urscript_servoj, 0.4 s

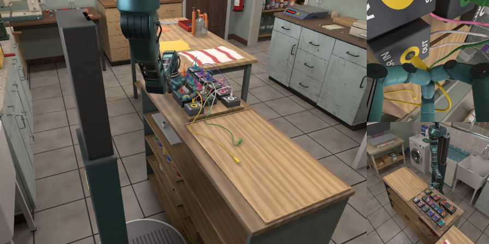R joints -56 25 75 -8 -101 93, 425 291 981, 59 -46 -67, 53 -41 74, 1, tips 0 -5 133, 9 5 137, -9 5 137. Torso joints 834. Base. Camera -186 -933 1717, 35 76 -54, 91 -40 1
servoj([-0.9783, 0.4420, 1.3151, -0.1428, -1.7622, 1.6158])
rq_move(254)
set_thumb([0.000, -0.005, 0.133])
set_index([0.009, 0.005, 0.137])
set_middle([-0.009, 0.005, 0.137])
set_torso([0.834])
set_base([0.000, 0.000, 0.0000])

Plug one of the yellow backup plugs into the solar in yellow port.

servoj([-0.9651, 0.4250, 1.3170, -0.1411, -1.7445, 1.6043])
rq_move(255)
set_thumb([0.000, 0.002, 0.128])
set_index([-0.008, -0.005, 0.121])
set_middle([0.009, -0.006, 0.121])
set_base([0.000, 0.000, 0.0003])
